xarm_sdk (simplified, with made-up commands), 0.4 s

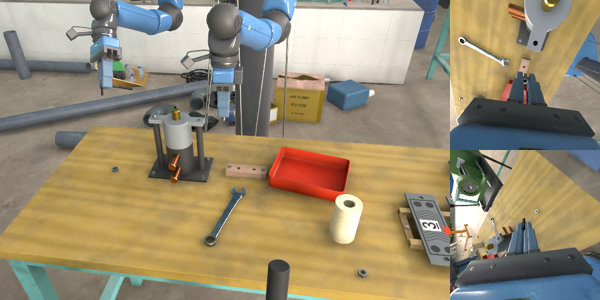R 608 -162 225, 58 34 -74, -18 -84 -52, 5. L 574 190 204, 4 -1 -100, -93 -37 -3, 12. Base. Camera 1307 555 662, -73 -36 -58, -43 90 -2
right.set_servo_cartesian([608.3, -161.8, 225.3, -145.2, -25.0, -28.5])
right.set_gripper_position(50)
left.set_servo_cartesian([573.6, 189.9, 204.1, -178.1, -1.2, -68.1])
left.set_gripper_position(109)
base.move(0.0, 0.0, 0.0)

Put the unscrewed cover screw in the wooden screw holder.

right.set_servo_cartesian([608.6, -162.0, 225.1, -145.2, -25.0, -28.5])
right.set_gripper_position(0)
left.set_servo_cartesian([552.4, 256.1, 155.9, -180.0, -0.2, -104.6])
left.set_gripper_position(0)
base.move(-0.1, -0.1, 0.0)
